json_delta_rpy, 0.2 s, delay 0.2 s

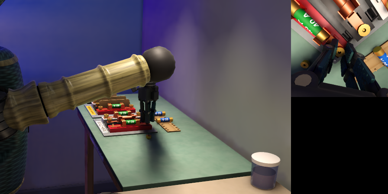R 757 165 57, 0 -1 -100, 93 37 0, 18. Base. Camera -19 -1398 621, 42 87 -26, 90 -43 3

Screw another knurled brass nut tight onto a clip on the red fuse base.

{"arm": {"position": {"x": -0.3, "y": -0.1, "z": -0.2}, "rotation": {"roll": 0.2, "pitch": -0.2, "yaw": -22.5}, "grip": 0.00}}
